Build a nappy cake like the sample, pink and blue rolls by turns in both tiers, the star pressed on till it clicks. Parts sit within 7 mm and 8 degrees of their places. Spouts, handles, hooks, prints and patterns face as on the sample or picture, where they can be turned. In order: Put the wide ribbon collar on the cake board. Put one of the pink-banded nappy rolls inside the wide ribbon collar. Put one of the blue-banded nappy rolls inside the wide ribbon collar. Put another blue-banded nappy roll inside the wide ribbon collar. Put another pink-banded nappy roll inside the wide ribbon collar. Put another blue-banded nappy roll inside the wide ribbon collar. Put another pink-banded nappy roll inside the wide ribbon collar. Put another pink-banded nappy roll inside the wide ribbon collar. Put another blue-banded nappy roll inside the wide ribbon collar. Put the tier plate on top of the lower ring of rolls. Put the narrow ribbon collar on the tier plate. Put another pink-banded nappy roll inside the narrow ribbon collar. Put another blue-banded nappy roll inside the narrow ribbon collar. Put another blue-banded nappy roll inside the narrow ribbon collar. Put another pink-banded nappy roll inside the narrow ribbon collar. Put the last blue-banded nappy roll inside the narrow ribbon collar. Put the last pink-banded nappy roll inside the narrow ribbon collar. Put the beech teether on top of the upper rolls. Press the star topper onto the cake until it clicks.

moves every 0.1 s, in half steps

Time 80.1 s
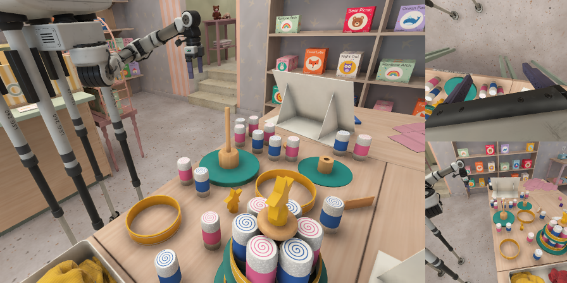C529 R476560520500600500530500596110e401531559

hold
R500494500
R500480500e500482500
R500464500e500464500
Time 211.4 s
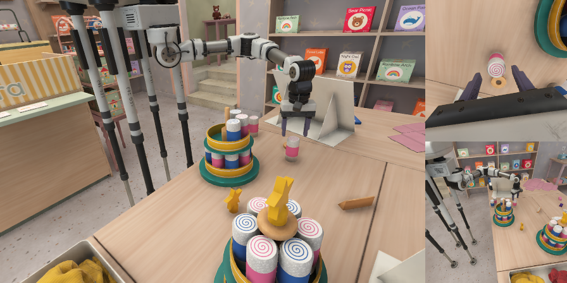C529 R569604436500600500401500513066e538530519

R499542501
R501538501
R499532501
R500522500500500500465
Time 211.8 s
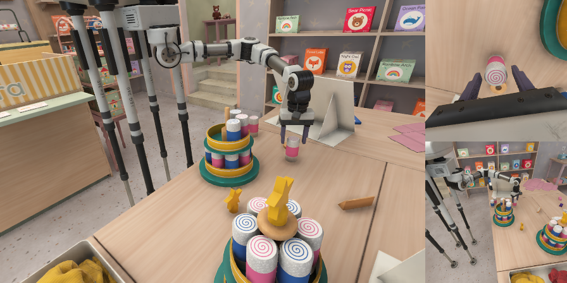C529 R569611436500600500401500513066e538534518

R500512500
R500506500
hold
hold
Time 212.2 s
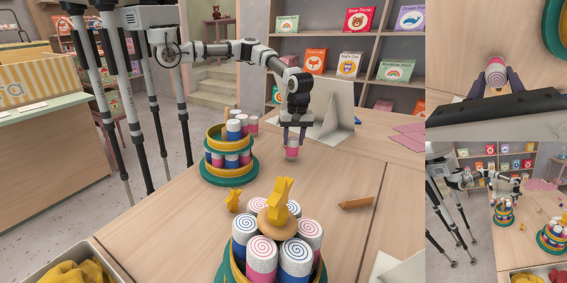C529 R569612436500600500401500513042e538535518

hold
hold
hold
hold
hold
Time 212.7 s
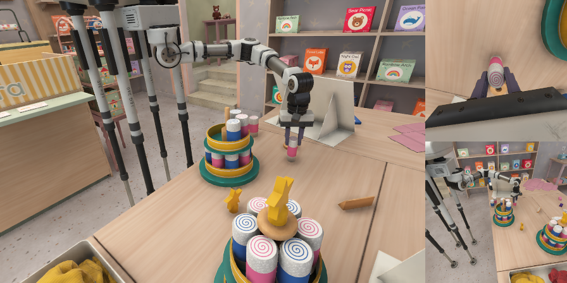C529 R569612436500600500401500513034e538535518

R499480499500504500497
R494458494500508500500
R480434483500518500500
R466420472500528500500
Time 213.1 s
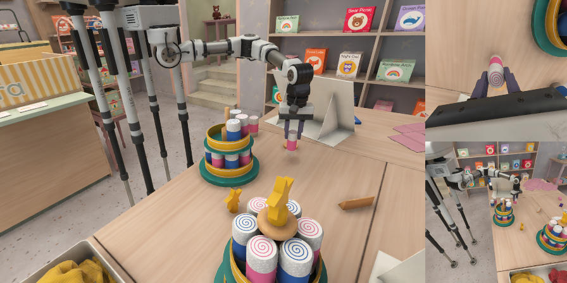C529 R567603434500600500402500522033e538531518

R456412465500534500500
R451412462500536500500
R446412460500536500500
R445412459501536501500
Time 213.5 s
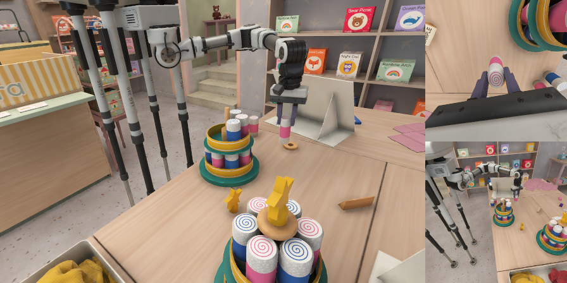C529 R557584426500600500411500546033e538521514

R444414460501536501500
R441418460500536500500
R435422460500536500500
R431424462500536500500
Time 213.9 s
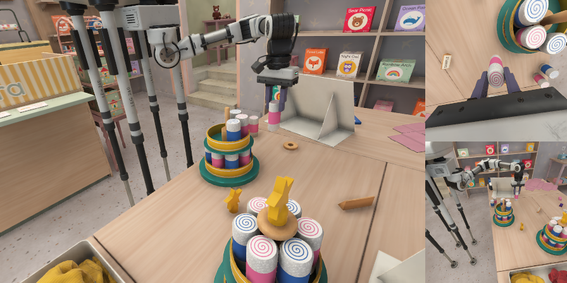C529 R544567417500600500426500568033e538512508

R425428464500536500500
R421434469501536501500
R412442474501536501500
R407452483500536500500
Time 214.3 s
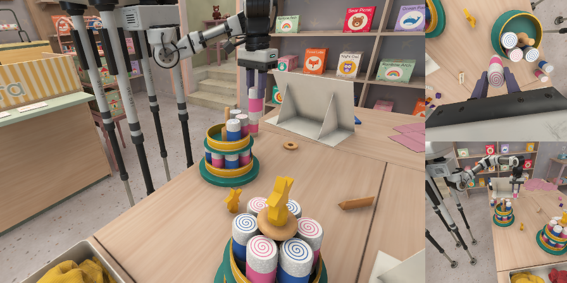C529 R527553411500600501447500585033e537505500

R400468498500534500500
R398486514499530501500
R408506527500518503500
R425520532
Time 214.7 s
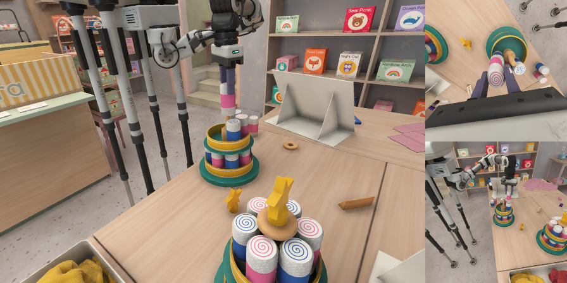C529 R507551414500600500463500593033e536503498

R448524530e504510510
R469520520500500500500e506512509
R484512510
hold
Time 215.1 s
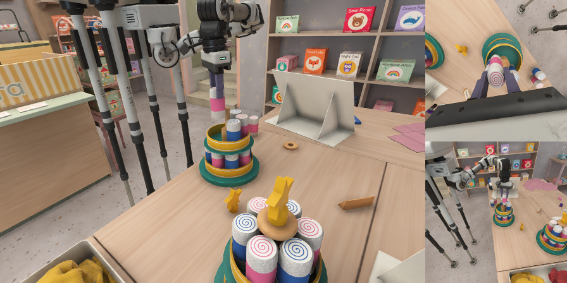C529 R501555418500600500463500593033e537504499

hold
hold
R501518499
R501538499
R501558499
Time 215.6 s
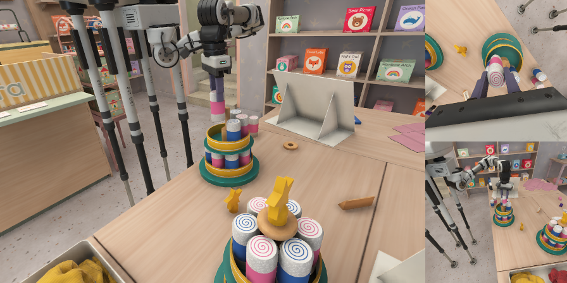C529 R501557418500600500463500593033e537506499

R501570499
R500574500
R500570500
R501560501
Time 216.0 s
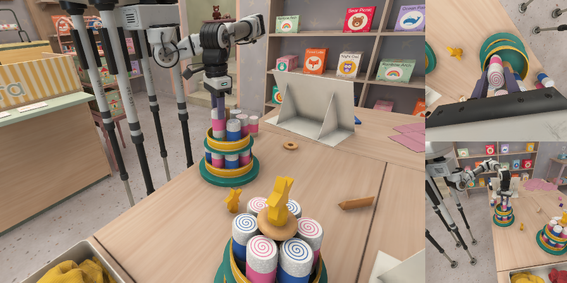C529 R501573418500600501463499593033e539513499

R500548500
R500534500
R500522500500500500527
R500512500
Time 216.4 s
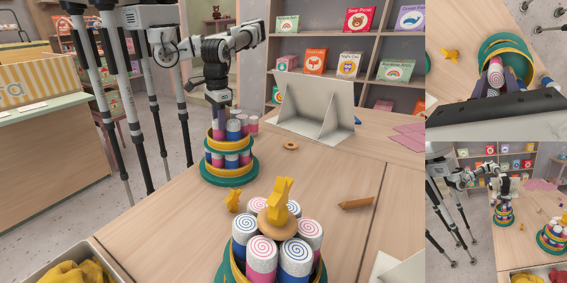C529 R501581418500600500463500593033e539516498

hold
hold
hold
hold
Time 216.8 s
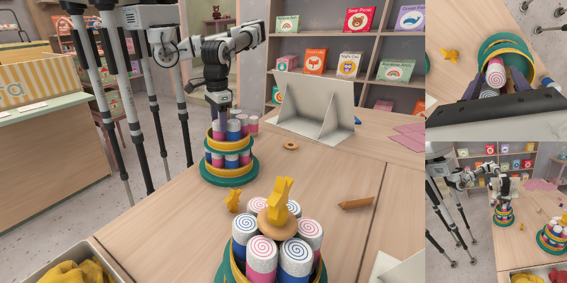C529 R501582418500600501463499593060e539517498

hold
hold
R500478500
R500456503
R503444508
